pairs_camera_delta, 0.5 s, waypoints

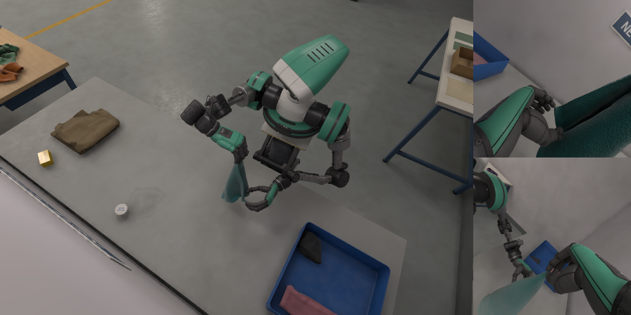R 6 -11 857, 19 64 74, 93 13 -35, 0, tips 17 44 122, 21 58 126, 5 53 123, -12 51 122, -27 54 110. L 51 174 1049, -99 9 14, 1 -81 58, 42, tips 15 -19 125, 21 -76 125, 4 -76 125, -13 -76 122, -27 -78 109. Base. Camera 1161, 5 -57 -82

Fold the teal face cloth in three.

R: position x=+0 y=+0 z=+0 thumb thumb_x=+0 thumb_y=+9 thumb_z=-4 index index_x=-1 index_y=-11 index_z=-4 middle middle_x=+0 middle_y=+0 middle_z=+0 ring ring_x=+0 ring_y=+0 ring_z=+0 little little_x=+0 little_y=+1 little_z=+0 | L: position x=-4 y=+2 z=-2 rotation rx=-0.4 ry=+4.8 rz=+7.0 grip=+7 thumb thumb_x=+0 thumb_y=+4 thumb_z=+0 index index_x=+0 index_y=-4 index_z=+0 middle middle_x=+0 middle_y=-4 middle_z=+0 ring ring_x=+0 ring_y=-4 ring_z=+0 little little_x=+0 little_y=-4 little_z=+0 | base forward=+0 left=+0 turn_left=+0.0
